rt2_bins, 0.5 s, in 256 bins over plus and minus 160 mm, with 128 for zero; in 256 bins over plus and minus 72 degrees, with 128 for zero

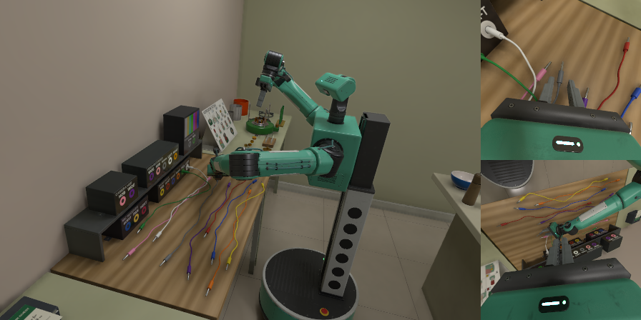R 409 92 453, 15 34 -93, 0 94 35, 5. L 588 97 41, 23 -67 -71, -94 -33 0, 28. Base. Camera 173 1435 785, 20 -89 -42, -96 -25 8

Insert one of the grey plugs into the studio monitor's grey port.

0 128 128 128 128 128 128 237 134 114 110 128 128 126 190 128 128 128
